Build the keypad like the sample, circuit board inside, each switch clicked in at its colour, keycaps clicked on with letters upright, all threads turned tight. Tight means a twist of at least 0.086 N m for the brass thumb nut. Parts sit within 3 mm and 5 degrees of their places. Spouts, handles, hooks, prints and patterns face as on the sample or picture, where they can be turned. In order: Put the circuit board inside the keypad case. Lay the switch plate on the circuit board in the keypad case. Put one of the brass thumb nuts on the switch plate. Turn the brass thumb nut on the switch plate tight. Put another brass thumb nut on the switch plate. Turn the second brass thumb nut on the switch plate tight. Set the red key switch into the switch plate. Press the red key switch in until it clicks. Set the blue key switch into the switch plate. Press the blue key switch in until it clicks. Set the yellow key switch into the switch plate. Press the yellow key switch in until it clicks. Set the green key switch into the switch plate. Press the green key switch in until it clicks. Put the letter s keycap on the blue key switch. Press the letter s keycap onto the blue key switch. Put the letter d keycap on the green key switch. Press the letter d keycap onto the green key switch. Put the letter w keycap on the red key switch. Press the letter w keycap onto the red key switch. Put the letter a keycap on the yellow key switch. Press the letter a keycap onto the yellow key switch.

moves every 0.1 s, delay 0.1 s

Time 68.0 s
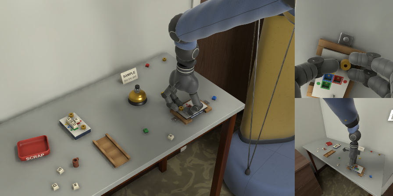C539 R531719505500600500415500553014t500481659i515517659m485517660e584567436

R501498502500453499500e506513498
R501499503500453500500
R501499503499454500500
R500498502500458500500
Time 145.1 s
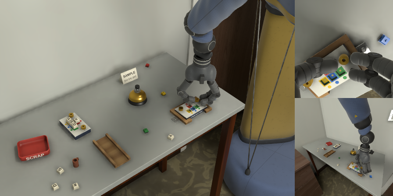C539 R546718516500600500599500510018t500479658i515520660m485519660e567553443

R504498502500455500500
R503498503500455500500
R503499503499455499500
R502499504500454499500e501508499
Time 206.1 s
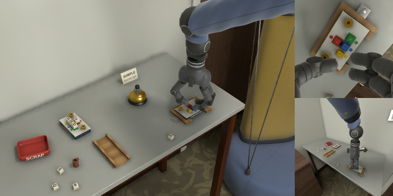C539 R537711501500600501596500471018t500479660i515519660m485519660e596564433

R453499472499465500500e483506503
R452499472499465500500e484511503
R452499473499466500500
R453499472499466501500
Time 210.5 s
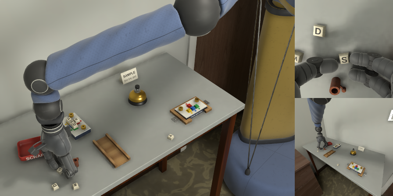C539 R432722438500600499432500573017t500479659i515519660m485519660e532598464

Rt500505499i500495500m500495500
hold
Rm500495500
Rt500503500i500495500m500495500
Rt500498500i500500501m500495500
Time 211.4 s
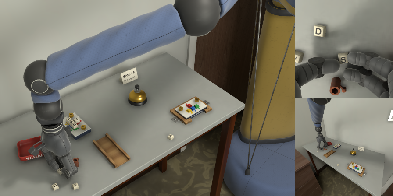C539 R432723438500600499432500573008t500482659i515515661m485509660e532598464

Rt500506500i500495500m500498500
Rt500501500i500499500m500500501
Rt500502498i500497498m500498500
Rt500504497i500496497m500498499
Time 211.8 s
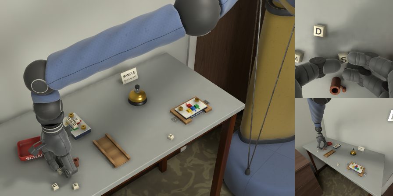C539 R432722438500600499432500573005t500484659i515515661m485508660e532598464

hold
Rt500505498i500495498m500498499
Rm500498499
hold
hold
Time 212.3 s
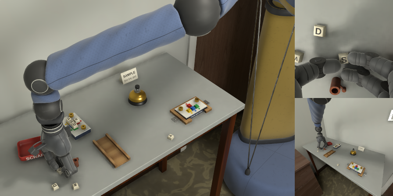C539 R432722438500600499432500573004t500484659i515515661m485506658e532598464

R502491501
R502482502
R505473503500501500500i500493497m500499500
R509470506500503500500e502478494
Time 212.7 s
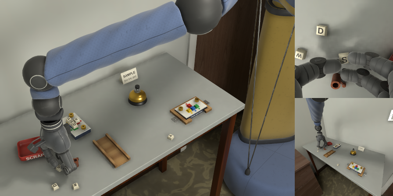C539 R432718439500600499432500573004t500484659i515515661m485505658e533596463

R519477511500508500500e509474488
R528488518500513500500e517481484
R538496523500517500500
R545499527501520500500
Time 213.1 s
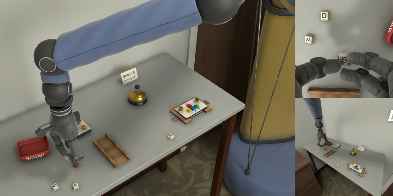C539 R441710444500600498443501582003t500484659i515515661m485504658e542584455

R549499529501522500500
R550499531501523500500
R549498532501523499500e531497485
R550499531501523499500e529499487
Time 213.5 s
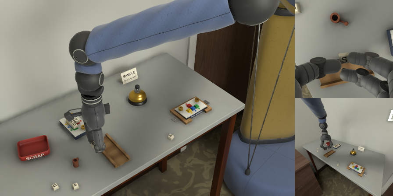C539 R461710456499600498472501596003t500484659i515515661m485504658e559579445

R550499530501524499500
R550499530501524499500
R549499531501523500500
R549499531500523500500
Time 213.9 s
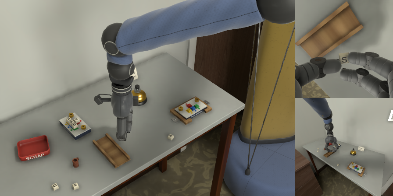C539 R482710469499600499507501600003t500484659i515515661m485504658e574575439

R550499531500523499500
R549499531501523499500
R549499530501523499500
R549498530501523499500e517492495
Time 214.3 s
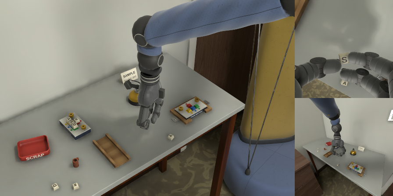C539 R503711482499600499540502592003t500484659i515515661m485504658e585571435

R550498531500523499500e514492497
R549499531500523500500e514494497
R548499530501523499500
R547498529501522499500
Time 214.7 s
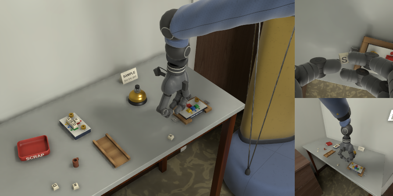C539 R524710494498600498569502572003t500484659i515515661m485504658e592567433

R542499526501519499500
R535499521500516500500
R524503515500511499500t500504498i500492496
R515506510500507499500
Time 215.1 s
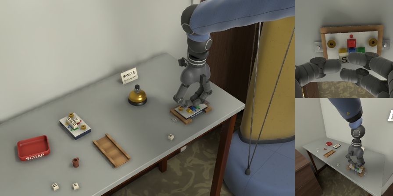C539 R540711504498600499586502551003t500484659i515515661m485504658e598567432

R506504505
hold
hold
hold
hold
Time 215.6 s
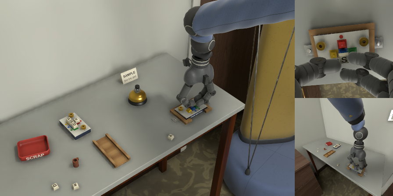C539 R543712506499600499588501548003t500484659i515515661m485504658e598569432

hold
R500499500
hold
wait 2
R501500502
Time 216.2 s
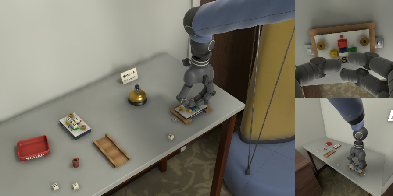C539 R542713506499600499588501548003t500484659i515515661m485504658e598569432

R500502502
R500505501
R500507501
R501506502
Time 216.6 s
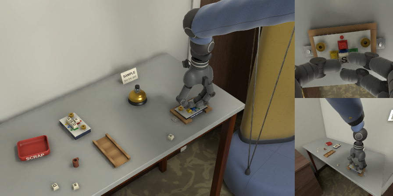C539 R542714506499600499588501548003t500484659i515515661m485504658e598570432

R501503502
hold
hold
Rt500503499i500494497
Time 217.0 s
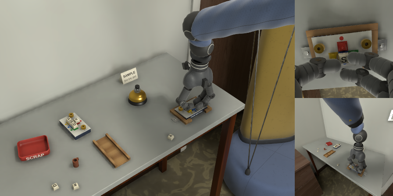C539 R542716506499600499588501548003t500484659i515515661m485504658e598572432

Rt500501499i500498499
Rt500499500i500501500m500501500
Rt500498500i500503500m500503500
Rt500496500i500504500m500504500
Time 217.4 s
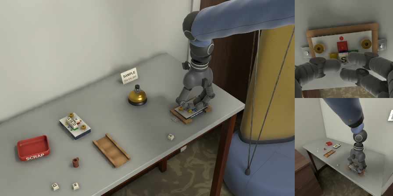C539 R542716506499600499588501548004t500483659i515515661m485505658e598572432

Rt500495500i500506500m500512501
Rt500497499i500503499m500512501
Ri500501499m500510501
Rm500505501
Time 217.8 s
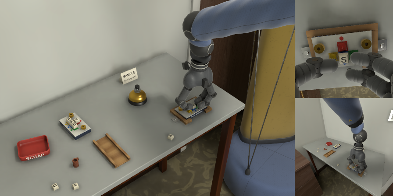C539 R542716506499600499588501548016t500479659i515520661m485516659e598572432

Rt500501500
hold
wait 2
R501495501
R501492502500501500500
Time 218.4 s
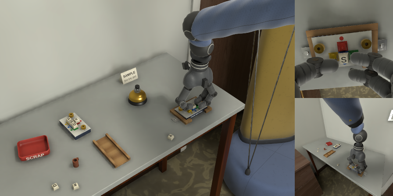C539 R542716506499600499588501548017t500480659i515520660m485519660e598572432

R503494503500505500500
R505497504500508500500
R506499505501511500500
R506499506501513500500
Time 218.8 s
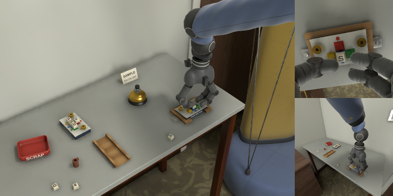C539 R543714507499600500591501540017t500480659i515520660m485519660e598570432

R506499506500512500500
R504498505500510500500
R502499503e497498501
R502501502500502500500
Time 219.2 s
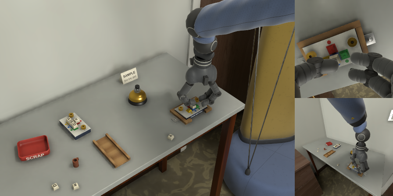C539 R545714509500600500597500525017t500480659i515520660m485519660e598570432

R501503502
R501503501
R501505501
R502508501t500499501
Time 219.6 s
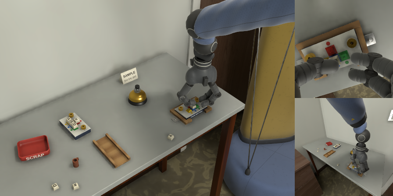C539 R545715509499600500597501524016t500481657i515520660m485519660e597571433

R503510501t500498502
R504512502t500498504
R504513502t500497506
R504513502
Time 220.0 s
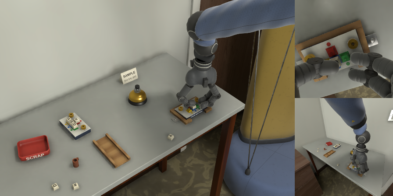C539 R545717509498600500597502524015t500481653i515520660m485519660e598572432

Rt500496509
R505512502t500496510
Rt500495511
Rt500495512
Rt500494513
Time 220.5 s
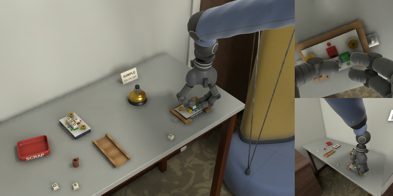C539 R545717509497600500597503524015t500481653i515520660m485519660e599573432

hold
Rt500493513
R504510502t500492513
R504507502
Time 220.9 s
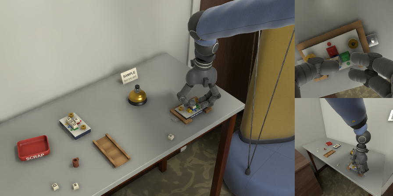C539 R545717509497600500597503524015t500482655i515520660m485519660e599573432

R503505501t500491512
R503503501
R502500501t500490510
R501497501t500490508
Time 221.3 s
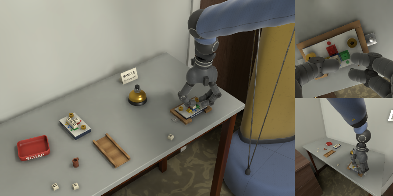C539 R545715509498600500597502524015t500481660i515520660m485519660e599571432

R499491500
R497486499t500491504
R491489494500499499500t500498498
R485494489500497499500t500505493
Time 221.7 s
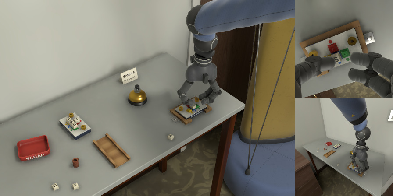C539 R545711509499600500597501524024t500473668i515520660m485519660e598567433

R474498481500496500500t500507492
R466499476500495500500
R460500471500495500500t500503497
R457499469500494500500e485497503
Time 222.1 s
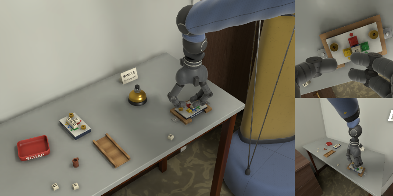C539 R534710501500600500596500530018t500478660i515520660m485519660e595565433

R457499468500494501500
R456498469499494501500
R457499469499493501500
R456499468499493501500
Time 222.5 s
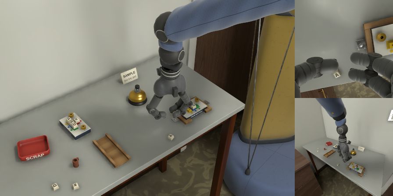C539 R515710487500600501593499538017t500479659i515520660m485519660e589563434

R456499468499494501500
R456499468499494500500
R456499469499494500500
R456498469499494501500e473506508
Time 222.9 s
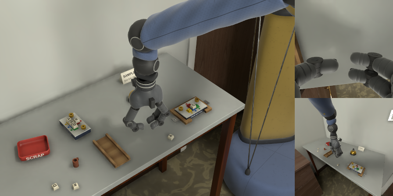C539 R496711473501600501588499547017t500479659i515520660m485519660e580565436

R457498469499494501500e472507509
R457498468499494501500
R457499469499494501500
R456498469499494501500
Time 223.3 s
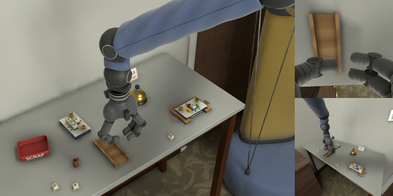C539 R476711458501600501584499555017t500479659i515520660m485519660e569567440

R456499469499493501500
R456499468499493501500
R456498468499494501500
R457498469499494500500
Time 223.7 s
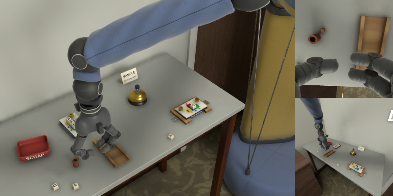C539 R457711444500600501578499563017t500479659i515520660m485519660e555572446

R458499470499494500500
R459501471498494501500
R464506474498495501500
R471511478498496501500e447532547
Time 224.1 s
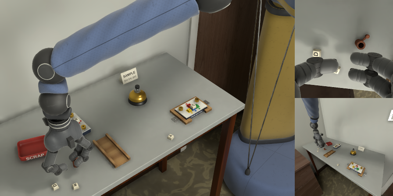C539 R438711431500600502572499569017t500479659i515520660m485519660e536579458

R480510485498497501500e456530543
R488506491e468528535
R496503497e479522524
Re487514515
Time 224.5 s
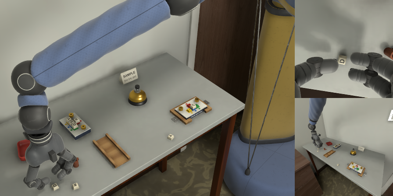C539 R428716423500600501569499573017t500479659i515520660m485519660e520588473

hold
hold
R504501503500499500500
R505503503
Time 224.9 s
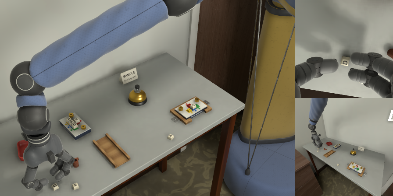C539 R427716422500600500569500573017t500479659i515520660m485519660e520589474

R506506504
R506508504499499499500
R505510504
R504509504500500500500
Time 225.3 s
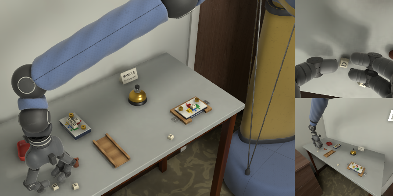C539 R428719423500600500568500573017t500479659i515520660m485519660e519591475

R505506502
R505504502
hold
hold
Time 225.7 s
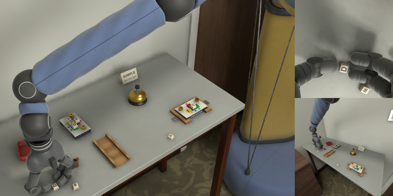C539 R427723423500600500568500573017t500479659i515520660m485519660e518594477

R506498504
hold
hold
Rt500504500i500496500m500496501
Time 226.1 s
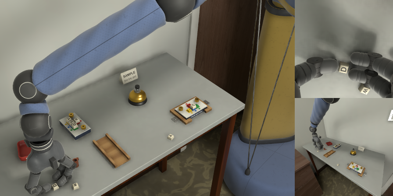C539 R428723423500600500568500573017t500479659i515520660m485519660e518594477

Ri500495500
Rt500504500i500495500m500495500
Rt500504500i500495500m500494500
Rt500499500i500495500m500499500
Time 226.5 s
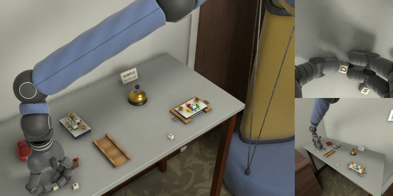C539 R428723423500600500568500573010t500483659i515515660m485516661e518594477

Ri500495500m500499499
Ri500495500
Rt500502499i500500499m500498499
Rt500504499i500500499m500497499
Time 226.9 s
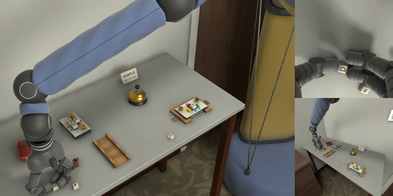C539 R428723423500600500568500573008t500482659i515510660m485515661e518594477

Rt500505497i500499498m500495498
hold
Rt500505497i500498499m500494497
hold
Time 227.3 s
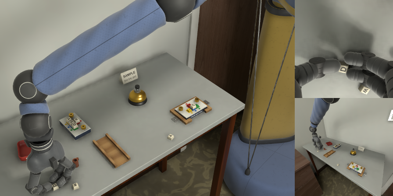C539 R428723423500600500568500573007t500483659i515509659m485515661e518594477

hold
R505490503
R506482504
R512475507500502500500
